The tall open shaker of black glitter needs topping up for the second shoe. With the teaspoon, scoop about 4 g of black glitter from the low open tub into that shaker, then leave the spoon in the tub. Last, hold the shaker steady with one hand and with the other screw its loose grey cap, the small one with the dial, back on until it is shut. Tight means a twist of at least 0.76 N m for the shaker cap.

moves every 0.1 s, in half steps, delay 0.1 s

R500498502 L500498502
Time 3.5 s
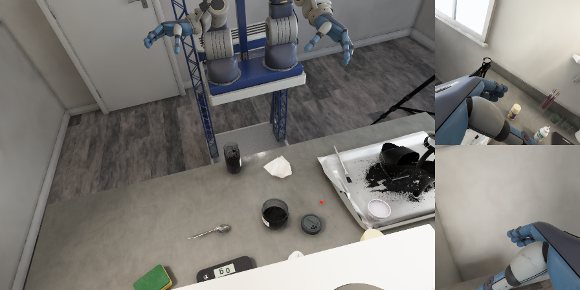C547 R443596443459534415410473533081t513490603i518589604m503590605r489590602e481554548 L557601413453538420412487545081t513510603i518411604m503411605r489410602e547550537

Rm500499500
Ri498500500m500484499r500491501
Ri496500500m500463488r500464495
Ri496500500m501452468r502446473
Ri497500500m502462463r502455456
Rm502482471r502478459
Rr501496477
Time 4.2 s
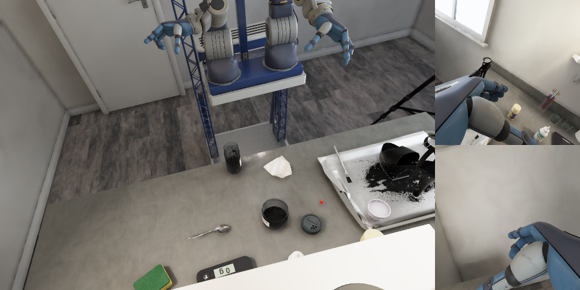C547 R443596443459534415410473533063t513490603i514589604m504541579r491538580e481554548 L557601413453538420412487545081t513510603i518411604m503411605r489410602e547550537

Rm500498494
Rt500501500i500499500m500500496r500500497
R502506488504496503500t500508501i499491500
R503516466509488507500t500512496i500488495
R506528436514478512500t500515490i500485488
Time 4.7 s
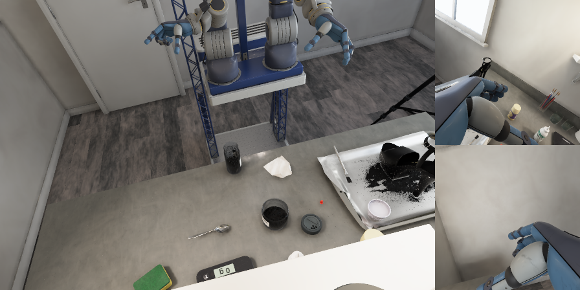C547 R444597441460535415409471530054t513494604i513583605m505537563r491534556e481553544 L557601413453538420412487545081t513510603i518411604m503411605r489410602e547550537

R510538410522470517500t500513487i500488487
R512546397525466520500t500510489i500490491
R514552395525462522500t501511494i501490497
R516556397525462522500t501511498i501495500
R517558399527462522500t500505499i500495500
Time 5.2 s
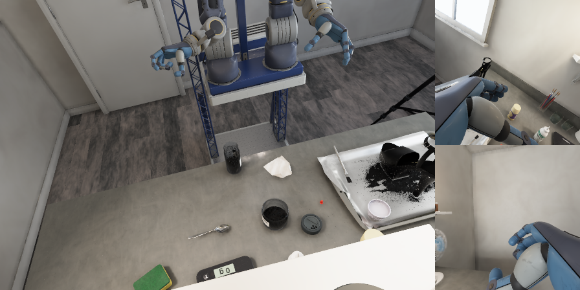C547 R447610416478547414412452496025t513513591i513564591m505537563r491534556e480550517 L557601413453538420412487545081t513510603i518411604m503411605r489410602e547550537

R519562402527460522500t500502500i500496500
R521568406527460522500
R522572410527460522500
R522576412529460525500t500502500i500499500
R521580416529458525500t500501500i500498500
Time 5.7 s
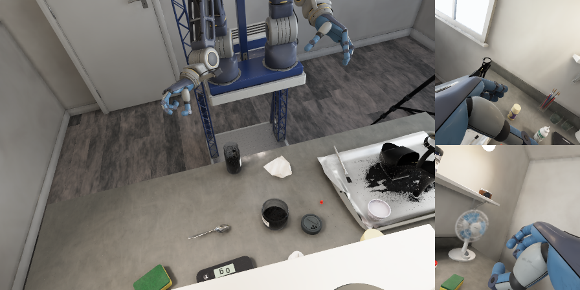C547 R454629390496566425433442453018t514517591i514559591m505537563r491534556e478556490 L557601413453538420412487545081t513510603i518411604m503411605r489410602e547550537

R520584422529458525500t500506498i501493497m500500498r500500498
R519586428529458525500t500502499i500497499m500500499r501500500
R519588432529458525500t501501500i500502500m500500501r500500501
R513590439529458525500m500500501r500500501
R510590445531458523500t500499501
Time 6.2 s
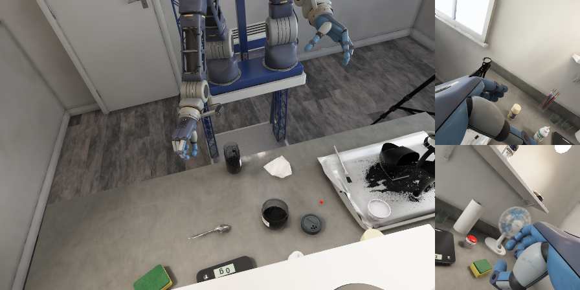C547 R459651372503582443467447422013t514521590i515556590m505537562r492534555e473566472 L557601413453538420412487545081t513510603i518411604m503411605r489410602e547550538

R508590451531458523500
R503592456529460523500
R500592458529462521500
R498590459532468515500
R496584461533478509500
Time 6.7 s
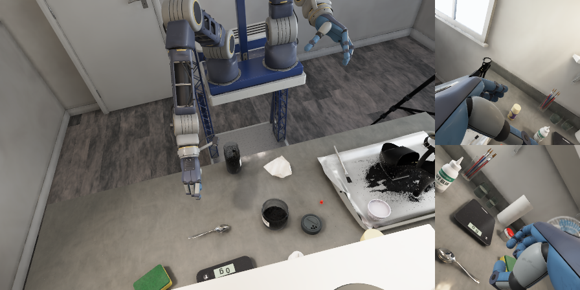C547 R460677359501595470509470405015t514520591i514559591m505537562r492534556e460583455 L557601413453538420412487545081t513510603i518411604m503411605r489410602e547550538

R492578458532486505500
R491566464528492500500
R494550475523498497500
R500528486514500498500
R503510494506500499500 L501498504
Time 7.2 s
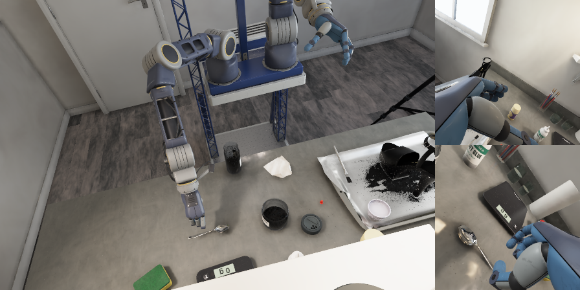C547 R459697350500600497522497402015t514520591i514559591m505537562r492534556e438612446 L557601413453538420412487545081t513510603i518411604m503411605r489410602e547550538

R502498500
hold
L500498502
hold
hold
R501496504
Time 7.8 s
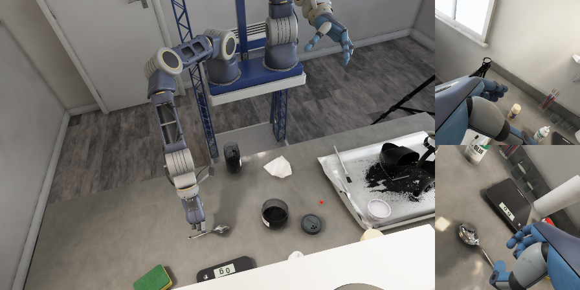C547 R459699349500600500522500402015t514520591i514559591m505537562r492534556e438615445 L557601413453538420412487545081t513510603i518411604m503411605r489410602e547550538

hold
hold
R498500502
R485516494500502500500
R468534487500504500500
R464544484500504500500
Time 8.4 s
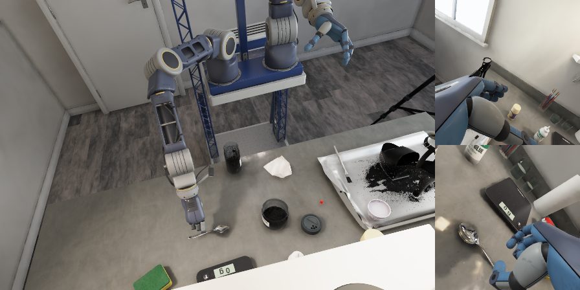C547 R458700348500600500521500402015t514520591i514559591m505537562r492534556e438616445 L557601413453538420412487545081t513510603i518411604m503411605r489410602e547550538

R468540487500504500500
R479532493
R490526497498502500500
R498522500
R500518502
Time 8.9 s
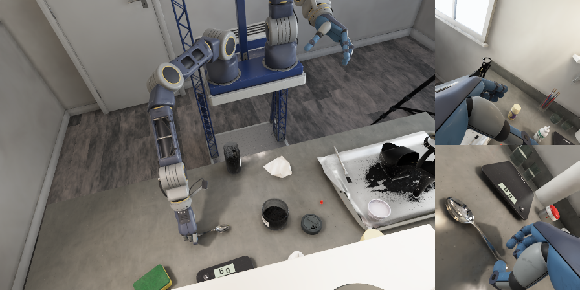C547 R451711345500600500518500402015t514520591i514559591m505537562r492534556e437628443 L557601413453538420412487545081t513510603i518411604m503411605r489410602e547550538

R500514502
R500510502
R502504502
Ri500500501
hold
hold
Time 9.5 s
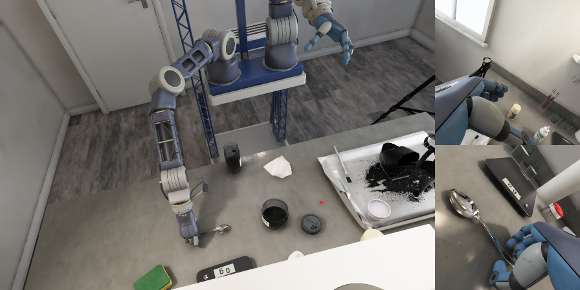C547 R451714345500600499518499402015t514520590i514558591m505537562r492534556e437630442 L557601413453538420412487545081t513510603i518411604m503411605r489410602e547550538

Rt501505500i500496501
hold
R499500504i500495500
R499500504i500495500
Rt500501500i501495500
Rt500497500i501495500
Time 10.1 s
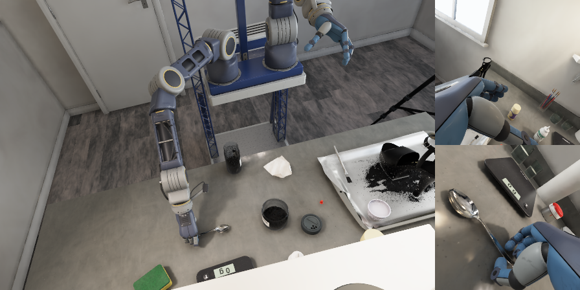C547 R451714345500600499518499402008t515525590i515553591m505537562r492534556e437630442 L557601413453538420412487545081t513510603i518411604m503411605r489410602e547550538

Ri500495500
Ri500496500
Ri500496500
Ri500496500
Ri500496500
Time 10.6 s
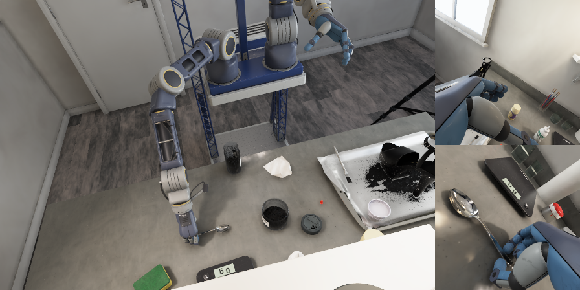C547 R451714345500600500518500402007t515522590i516547591m505537562r492534556e437630442 L557601413453538420412487545081t513510603i518411604m503411605r489410602e547550538

Ri500496500
Rt500502500i500499500
Rt500505499i500498499m500500498r500500498
Rt500507498i501496498m500500497
Rt500506498r500500497
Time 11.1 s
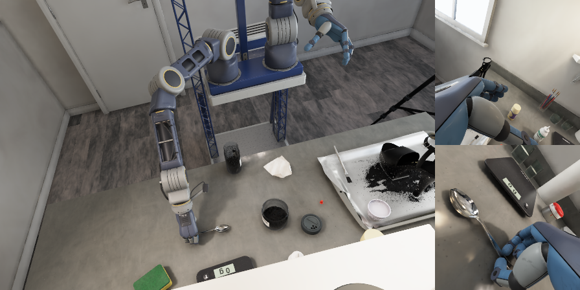C547 R451714345500600500518500402003t515525590i516544591m505537561r492534555e437630442 L557601413453538420412487545081t513510603i518411604m503411605r489410602e547550538

Rt500503499m500500497
Rm500500497r500500498
R502494502r500500498
R502488502m500500498r500500498
R500480502
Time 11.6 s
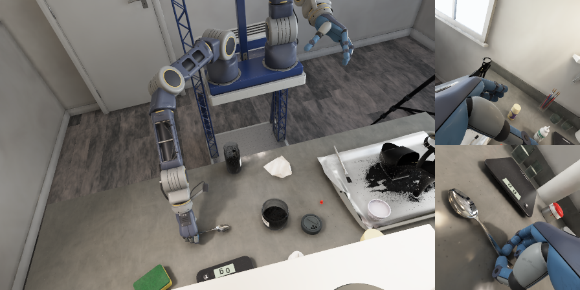C547 R451713345500600500518500402001t515527590i516543591m505537557r492534551e437630442 L557601413453538420412487545081t513510603i518411604m503411605r489410602e547550538

R500478502
R500476502t500504499i500496499r500501499
R500474500
R502464502
R507454505
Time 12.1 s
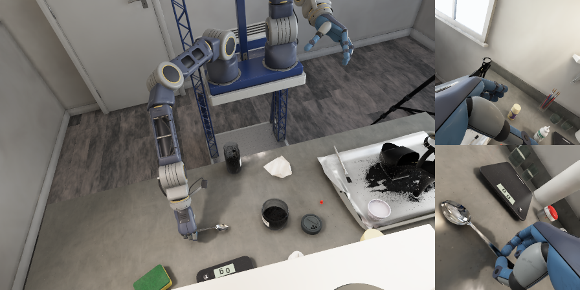C547 R451708345500600500518500402000t514526591i516542591m505537556r492535550e437626443 L557601413453538420412487545081t513510603i518411604m503411605r489410602e547550538

R517442511t501505497
R530436517t501508497i501495497m500501499
R541432523i501494497r500501499
R550430528
R560438531t501506498i501498498m500500498r500501498
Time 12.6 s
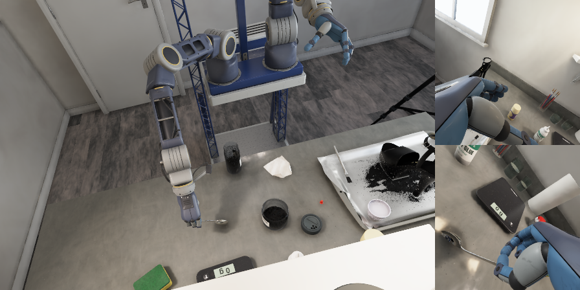C547 R458692349500600500518499402000t515530590i517539590m505537555r492535549e439612446 L557601413453538420412487545081t513510603i518411604m503411605r489410602e547550538

R569450535i500498498m500500498
R560468531r500500498
R531486519
hold
hold
